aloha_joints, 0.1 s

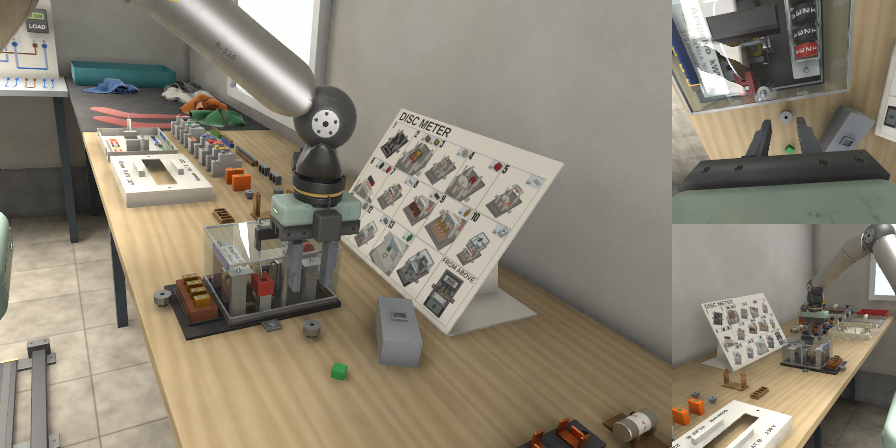R joints 42 37 13 88 -9 56 -113, 517 -317 86, 0 0 -100, 100 -7 0, 36. Torso joints 469. Base. Camera 229 -834 414, 49 79 -38, 87 -49 10
[0.739, 0.644, 0.219, 1.543, -0.155, 0.974, -1.974, 0.32, 0.469, 0.000, 0.000, 0.000]

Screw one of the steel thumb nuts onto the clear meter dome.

[0.766, 0.698, 0.242, 1.532, -0.190, 0.937, -2.099, 0.32, 0.469, 0.000, 0.000, 0.000]
